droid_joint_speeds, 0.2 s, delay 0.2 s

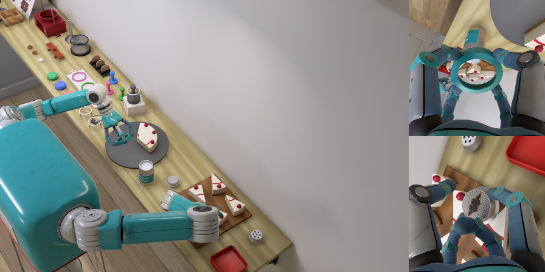R joints 81 54 -111 115 31 -74 -51, 495 -302 106, 61 -31 -72, -64 33 -69, 13, tips 0 -44 123, 27 0 125, 0 -18 79, -27 0 126. L joints 29 44 -21 113 -104 85 126, 430 188 182, 13 -56 -82, 23 82 -52, 60, tips 0 36 123, 36 0 123, 0 -37 123, -37 0 123. Torso joints 572. Camera -253 -1000 1626, 48 50 -72, 76 -64 6

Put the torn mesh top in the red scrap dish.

[-0.19, 0.24, -0.08, -0.27, 0.08, 0.12, 0.22, 0.89, 0.000, 0.000, 0.000, 0.000, 0.000, 0.000, 0.000, 0.000, 0.000, 0.000, 0.000, 0.000, -0.06, -0.02, -0.03, -0.04, -0.05, -0.06, -0.07, 0.64, 0.000, 0.000, 0.000, 0.005, 0.000, 0.000, 0.000, 0.000, 0.000, 0.000, 0.000, 0.000, 0.035]
